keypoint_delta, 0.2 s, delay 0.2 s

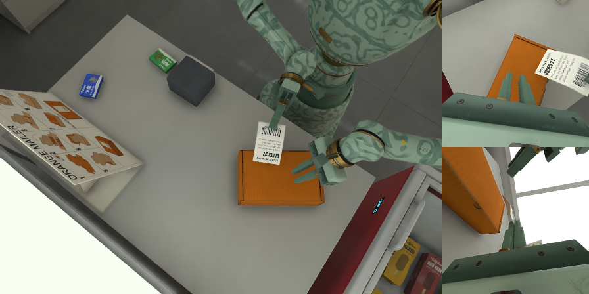R 156 814 336, -40 12 -91, 0 -99 -13, 0. L 215 812 191, -55 82 -18, -19 9 98, 15. Base. Camera 970, 1 95 32, 100 -1 0

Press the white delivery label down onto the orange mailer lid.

R524514437526508492526508491 L447474460567531537553536545 B500500500
